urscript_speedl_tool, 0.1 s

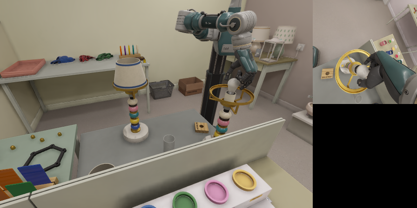R 324 257 592, -28 93 23, 71 36 -60, 37, tips 15 11 124, 15 82 125, 6 43 74, -10 40 66, -22 39 60. Base. Camera 659, -1 52 86, 100 1 0

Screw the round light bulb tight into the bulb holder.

speedl(in_tool([0.006, 0.000, 0.003, 0.00, -0.79, -2.10]), a=5)
rq_move(157)
set_thumb([0.000, 0.000, 0.000])
set_index([0.000, 0.000, 0.000])
set_middle([0.000, 0.000, 0.000])
set_ring([0.000, 0.000, 0.000])
set_little([0.000, 0.000, 0.000])
set_base([0.000, 0.000, 0.00])
